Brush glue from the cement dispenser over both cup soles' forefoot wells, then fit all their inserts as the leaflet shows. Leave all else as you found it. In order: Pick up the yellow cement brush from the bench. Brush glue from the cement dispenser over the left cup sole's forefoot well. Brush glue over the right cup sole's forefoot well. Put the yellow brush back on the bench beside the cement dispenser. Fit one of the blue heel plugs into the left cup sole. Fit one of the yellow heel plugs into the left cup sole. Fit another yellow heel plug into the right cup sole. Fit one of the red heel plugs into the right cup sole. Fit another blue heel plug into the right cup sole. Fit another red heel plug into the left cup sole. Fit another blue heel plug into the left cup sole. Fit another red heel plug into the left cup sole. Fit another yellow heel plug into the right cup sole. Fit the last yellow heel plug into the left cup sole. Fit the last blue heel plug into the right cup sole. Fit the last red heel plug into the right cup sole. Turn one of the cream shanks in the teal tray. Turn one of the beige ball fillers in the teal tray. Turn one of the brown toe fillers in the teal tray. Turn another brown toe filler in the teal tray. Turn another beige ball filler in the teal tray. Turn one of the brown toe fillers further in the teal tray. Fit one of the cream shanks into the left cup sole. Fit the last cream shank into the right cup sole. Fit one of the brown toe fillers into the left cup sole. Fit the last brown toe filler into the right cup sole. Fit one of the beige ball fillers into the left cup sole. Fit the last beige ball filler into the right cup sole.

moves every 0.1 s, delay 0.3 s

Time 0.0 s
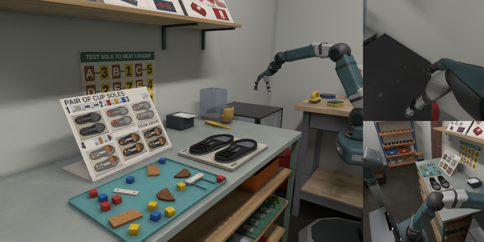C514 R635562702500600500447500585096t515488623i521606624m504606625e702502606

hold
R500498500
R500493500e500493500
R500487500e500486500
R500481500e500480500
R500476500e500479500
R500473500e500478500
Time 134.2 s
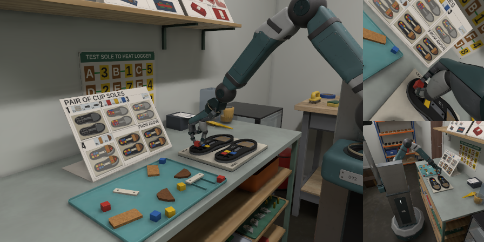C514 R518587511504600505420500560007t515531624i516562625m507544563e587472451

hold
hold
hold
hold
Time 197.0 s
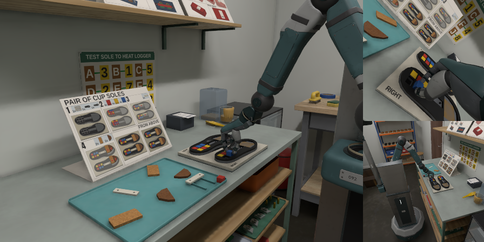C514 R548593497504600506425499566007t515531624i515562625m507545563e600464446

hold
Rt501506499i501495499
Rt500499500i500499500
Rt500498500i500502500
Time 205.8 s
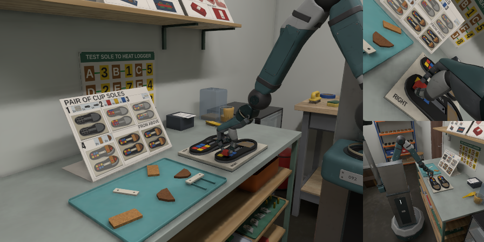C514 R543590492503600504423499564007t515531624i515562625m507545563e600463443

R500506500
R500507500
hold
hold
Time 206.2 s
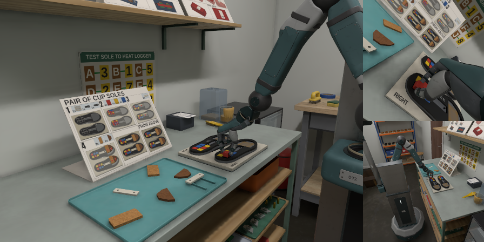C514 R544592492503600504423499564007t515531624i515562625m507545563e599463443

R500500500
hold
hold
hold
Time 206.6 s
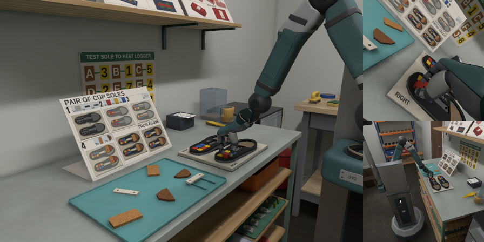C514 R544593492503600504423500564007t515531624i515562625m507545563e598464445

R500500500499500500500t501508498i501493498
Rt500503499i500498499
Rt500499500i500501500
R500498500500500500500t500497500i500503500
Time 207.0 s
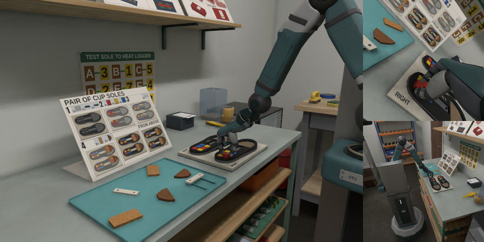C514 R543593492503600504423500564007t515531624i515562625m507545563e598464445

R500490500t500496500i500504500
R497483502501498499500t500499500i500500499
R482486514505491497500t500493500i500507500m500499503
R464495528510484494500i500507500m500499506
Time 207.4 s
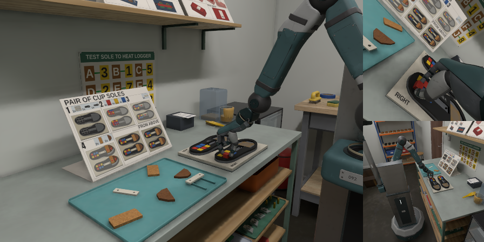C514 R543593492503600503423500564011t515528624i515564625m507545563e598464445

R453504536512479492500t500482500i500519501m499500507
R453507536513479493500t500494500i500506500m499500506
R464506527511484495500t500486500i500514500m500500506
R476504518508489497500t500479500i500520500
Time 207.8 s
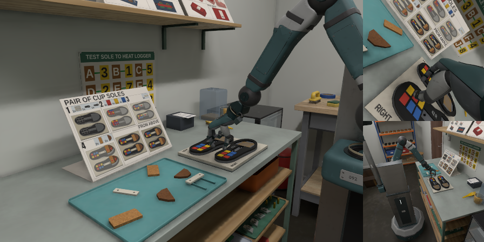C514 R534588500508599514414500551020t515522624i515571625m507544567e597464445

R488502509505494499500t500481500
R495500503502498500500t500487500m500500501
hold
R500500499i500501500
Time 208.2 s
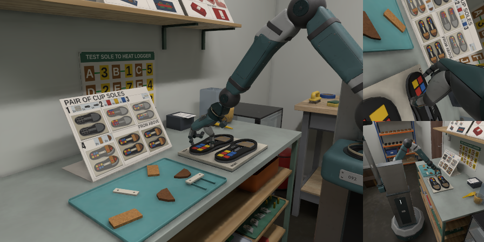C514 R520591511511595529405501532052t515502625i515593626m507544574e587472452

hold
hold
B501500500
B506500500
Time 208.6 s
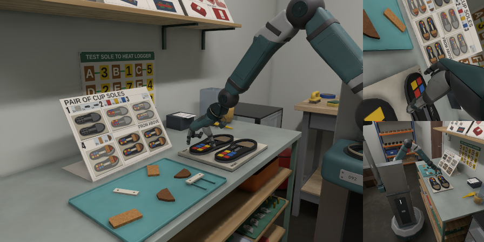C514 R520591511510595530405501531063t515494625i515600625m507544574e587473452

B514500501
B525500502
B536500504
B546500504
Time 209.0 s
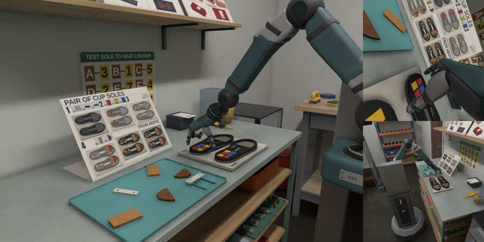C514 R519591510510595529405500531063t515494625i515600625m507544574e586473452

B553500505
B560500505
B565500506
B568501505
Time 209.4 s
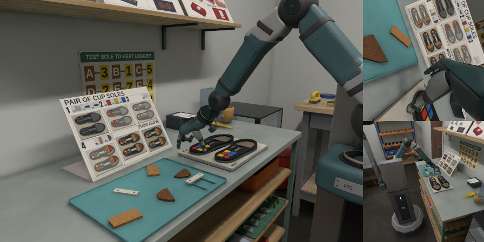C514 R508591497510595530405500530063t515494625i515600625m507544574e577473441

B570501506
B570500504
B568500503
B564500505
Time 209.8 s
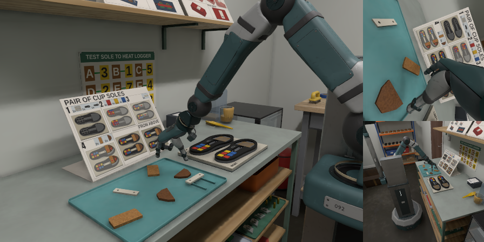C514 R489591474509595530404500529063t515494625i515600625m507544574e560473420

B558500505
B552500504
B543500503
B534500503
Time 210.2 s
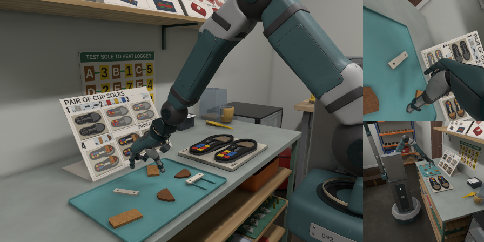C514 R470591451509595530404500528063t515494625i515600625m507544574e541473397

B524500502
B513500501
hold
hold
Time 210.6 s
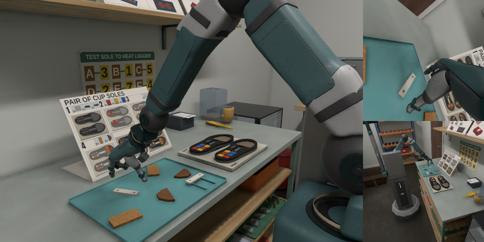C514 R459591436509595530404500527063t515494625i515600625m507544574e529473382

hold
hold
B500500500
hold
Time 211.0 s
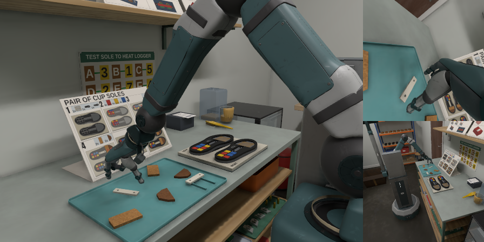C514 R458591435509595530404500527063t515494625i515600625m507544574e527473379

hold
R500500500
hold
R500501500
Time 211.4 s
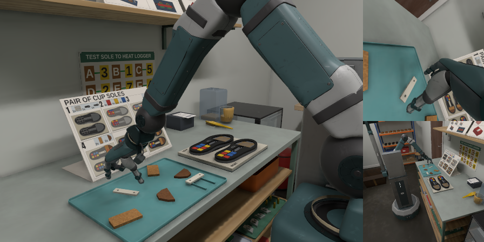C514 R458591435509595530404500527063t515494625i515600625m507544574e527473379

R501510501
R501520503501499500500
R501524503
R500521502t500504500i500496500
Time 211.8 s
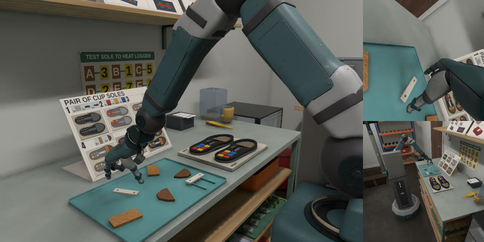C514 R458591435509595530404500527063t515494625i515600625m507544574e527473379

R500513500t500509500i500495500
R500505500t500503500
Rt500503500i500496500
R501500500500500500500i500498500
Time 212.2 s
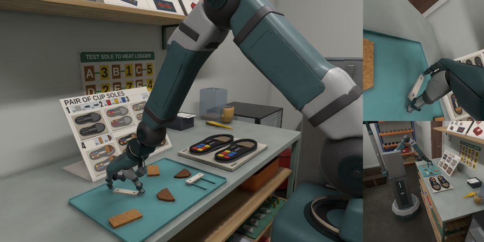C514 R458601436509595531403500526057t515498625i515596626m507544574e523478383

Rt500504500i500497500m500500499
Rt500506500i500494501m500500497
Rt500506500
Rt500506500i500494500m500500497
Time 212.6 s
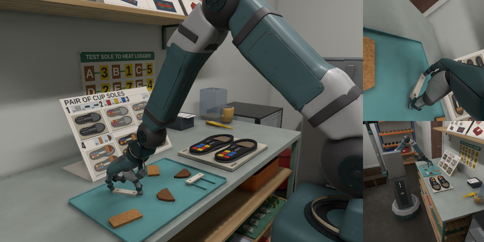C514 R458601436509595531403500526053t515500625i515594625m507544574e523478383

Rm500500497
Ri501494500m500500497
R503500501497505501500t501507500i501493500m500500497
R508500502493511503500m500500497
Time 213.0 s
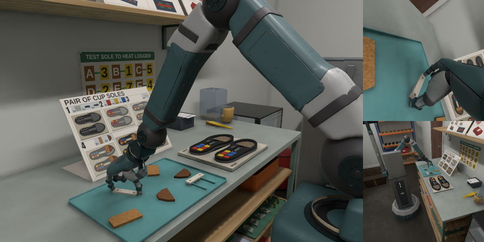C514 R458601436509595531403500526050t515503625i515592626m507544571e523478383

R512500503489517505500t500505500i500494500m500500497
R515500504487522507500t500504501i500496501m500500499
R515501504486524508500t500503501i500497501m500500501
R515501504486524509500t501502500m500500502
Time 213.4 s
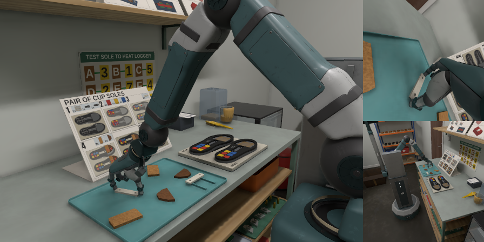C514 R460600436509597524407500536049t515503624i515591625m507544567e524478383

R515501504487525510500t501503500i500495500m500500503
R515501503489525511500t502506500i501492500m500500501
R515501503490524513500t501507500m500500499
R515501502491524514500i500494501m500500497
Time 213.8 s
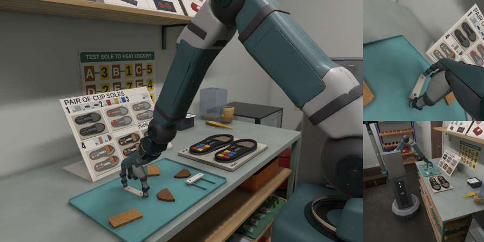C514 R466601437501600502425500566050t514502625i515592625m507544567e527476385

R515502502491524515500t500505501i500495501m500500498
R515502501492523516500t500503501i500496501m499500500
R513502500494522517500t500502500i500496500m500500502
R511503500495521519500t500505500i500494500
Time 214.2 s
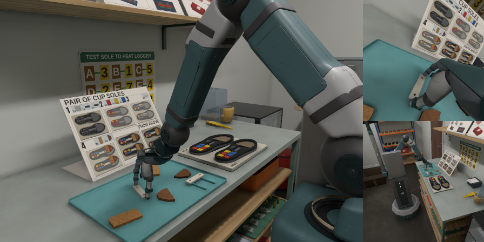C514 R471600437480598490453499588049t516503624i515592625m507544566e530475386

R509503500496520522500t500507500i500493500
R507504499498518523500m500500499
R505504499499514520500t499505500i499496500
R503503499499510516500t499504500i499497500
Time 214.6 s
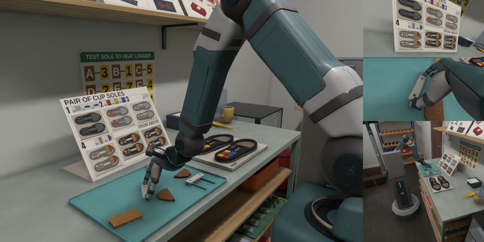C514 R475600437453588492483500598050t516502624i516591625m506544568e531475387

R501502500499506510500t499503500i500498500m500500501
R501502500t500502500m500500502
Ri500498500m500500503
Rt499502500m500500503
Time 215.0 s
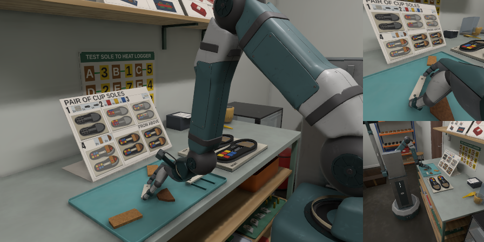C514 R476601437430571501502500600049t515503624i515591625m506544567e528480392

Rt499501500i499499500
Rt500501500i500499500m500500499
Rt500499500i500501500
Rt500497500i500503500
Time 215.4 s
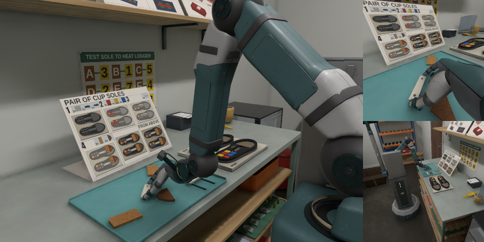C514 R476601437429571502503500600050t516502624i516591625m506544570e528480392

Rt499495500i500505500
Rt499493500i500507500m500500502
Rt499493500i500506500m500500504
Ri500502500m500500504
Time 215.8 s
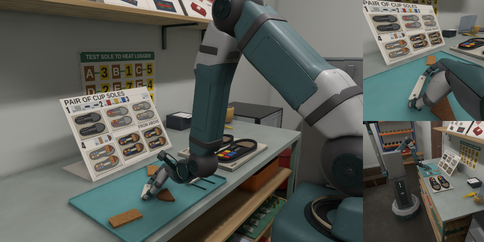C514 R476601437429571502503500600053t516500624i516593625m506544569e528480392

R500499500t499498500i500499501m500500503
R500492500t500502500
R499485499501499499500t500506500i500494500m500500501
R495482488503492492500i500495500
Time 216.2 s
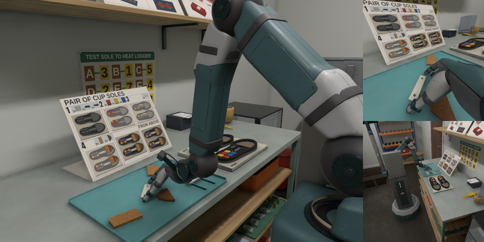C514 R476601437429571501502500600064t515492624i515600625m506544573e528480392

R490483474505483484500t500505500
R486487463507475478500t500506500i500496500
R484491458509471476500t500506500i500491500
R482493457509468476500t500506500i500496500
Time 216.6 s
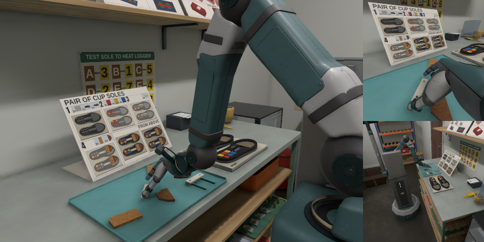C514 R475595434435576498495498600056t515498624i516594626m506544574e531476388

R482494457509467477500t500506500i500496500
R484495460508469480500t500505500i500496500
R486497465506473484500t500505500
R490503476504482489500t500505500i500496500
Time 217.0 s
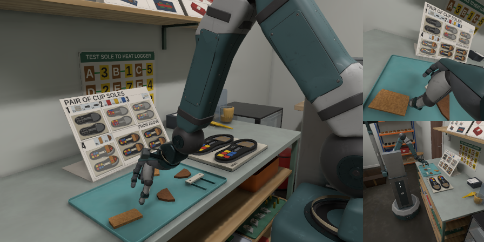C514 R470592417467594489453494588046t515505624i516588626m506544574e534468376

R494508487502491495500t499500500i499500500
R497508494500497498500t500504500i500496500m500500499
Rt500502500i500497500m500500501
R499501498t500503500m499500500
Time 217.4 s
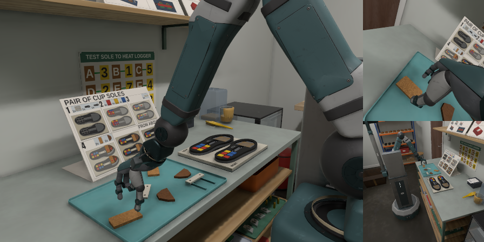C514 R467593406491599491426499568038t515510624i516583626m506544574e534465369

R500500499500500500500t500501500m500500501
hold
hold
hold
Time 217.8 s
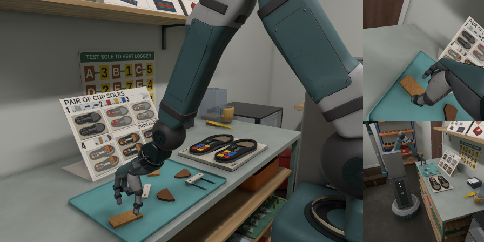C514 R466594404492599490425500567034t515513624i515581626m506544574e532466370

R497506497500499500500
R495513495500499501500
R495516496
R498515498t500505500i500495500
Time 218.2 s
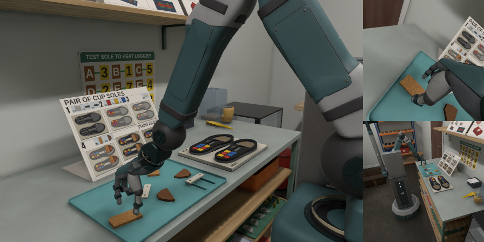C514 R466594404492599490425500567034t515513624i515581626m506544574e532466370

R500509499
Ri500495500
Rt500504500i500495500
Rt500504500
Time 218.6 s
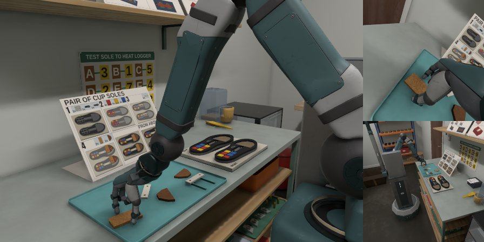C514 R465600403491599490425500566031t515514624i515578626m506544574e527470372

hold
Rt500505500
Rt500505500
Rt500502500i500497500
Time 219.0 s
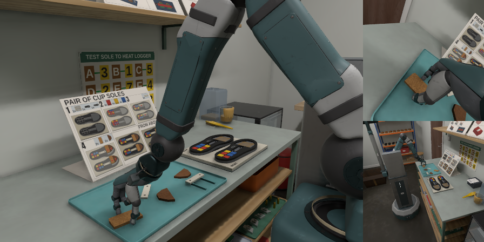C514 R465600403491599490425500566027t515516624i515574626m506544574e527470372

Rt500506499i500493499m500500498
Rt501507499i501492499m500500497
Rt501508499i501492499m500500497
R500501501m500500497
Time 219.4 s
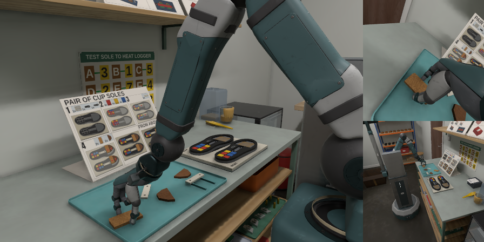C514 R465600403491599490425500566026t515517625i515573626m506544574e527470372

R502501505498505502500m500500497
R505501510496510504500t500508499m500500497
R509502515494516508500
R512502518492521510500i500495499m500500497
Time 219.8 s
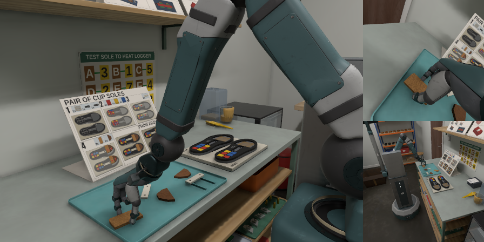C514 R465600403491599490425500566024t515517624i516570626m506544571e527470372

R513502519491523512500t499507499
R513502519492523514500t499504499i500497499
R514503518493522516500m500500501
R514503517494521517500t499504500m500500502
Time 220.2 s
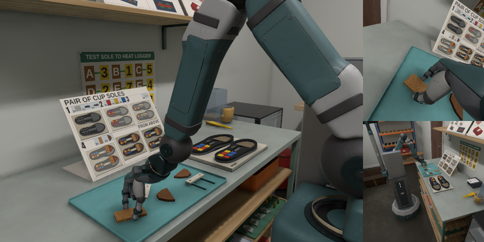C514 R468600409476596484444500583024t516518624i516570626m506544567e528470375

R511503513494520518500t499507500i500494499m500500501
R509504509495517520500m500500499
R506504504497513518500t499508499m500501498
R504503502498509514500m500501498
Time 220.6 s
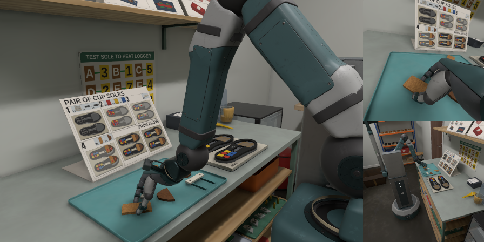C514 R472600416447584487475500597024t516518624i515570625m506544568e528474381

R502503501499505508500t498506499i501495499
Rt498505499i501496499
Rt498504499m500499501
R501501501t498505499m500499502
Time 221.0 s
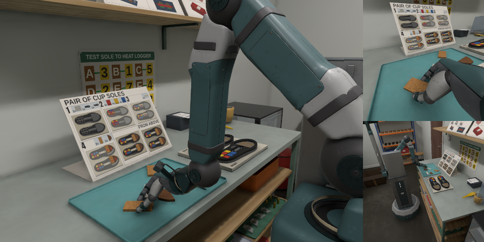C514 R472601417430571492489500599024t516519625i515570625m506545566e524478385

R500500500t498507499i501494499m500500501
hold
Rm500500499
Rm500500499
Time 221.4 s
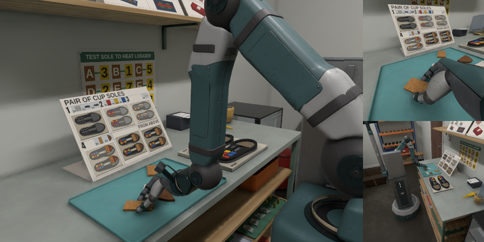C514 R473601417429570493490500599024t516518624i515571625m506544567e524479385

R500500500500500500500
hold
hold
hold
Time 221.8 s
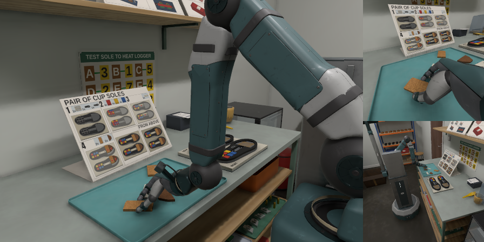C514 R473601417429570492489500599023t515519624i516571625m506544566e524479385

Ri500494499m500500499
Rt499503500i500497500
R500501501t500499500i500501500m500500501
R501502501t500497500i500502500m500500501
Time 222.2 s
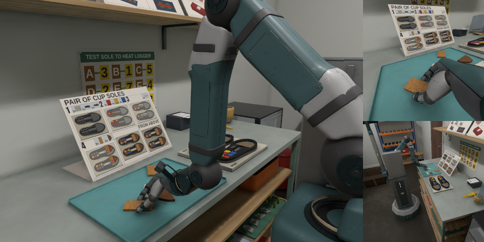C514 R473601417429570492490500599023t515519624i516571625m506544566e524479385

Rt500496500i501504500
Rt499495500i500504500
R500501500t499496500i500504500
Ri500503500
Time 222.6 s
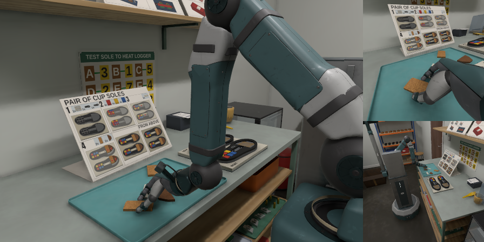C514 R473601417429570493490500599026t516517624i516572625m506544566e524479385

Rt498497500
Rt498497500i500502500
hold
R500495500
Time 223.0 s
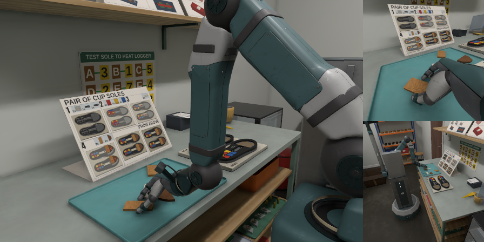C514 R473601417429570493490500599030t516514624i516576625m506544566e524479385

R500486500i500499500
R497476496503496497500t499501500i500501500m500500502
R492472488508489492500t500502500i499501500m500499505
R484478478513480487500t500503500m500500506
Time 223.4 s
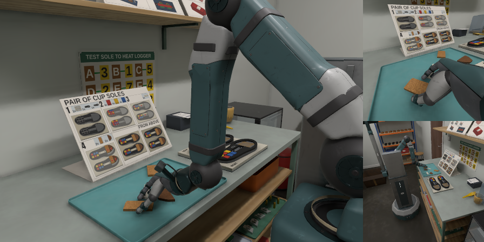C514 R473600417430571493490500599033t515512624i516577625m506544566e524478385

R478489470518473482500m500500505
R474498465521468481500m500500503
R474501463522467481500m500500502
R474502462522467483500
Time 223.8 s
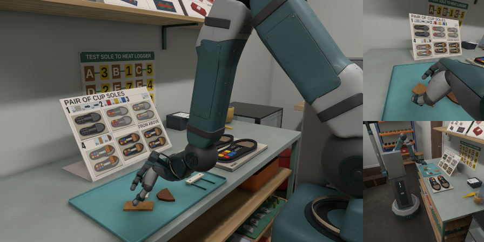C514 R469590411442581490469489595032t515514624i515578625m506544571e531469376

R474502462523466484500
R475503461523465485500
R475503461523465486500
R476504460523465487500
